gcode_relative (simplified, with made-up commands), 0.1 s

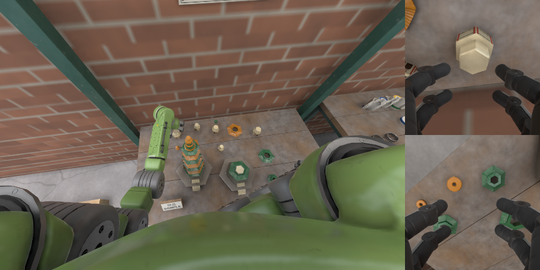R 167 -503 193, 0 0 -100, 58 81 0, 57, tips 18 -37 146, 18 36 147, -18 36 146, -18 -36 147. L 587 95 82, 31 -7 -95, 21 98 0, 52, tips 18 34 147, 18 -34 147, -18 -33 146, -18 34 147. Base. Camera 95 -10 830, 48 -7 -87, -15 -99 0

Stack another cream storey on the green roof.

T1 G91 G1 X0.0 Y0.0 Z0.0 A0.0 B0.0 C0.0 S57.4
T2 G91 G1 X-2.4 Y0.9 Z0.0 A0.1 B4.7 C6.4 S51.9
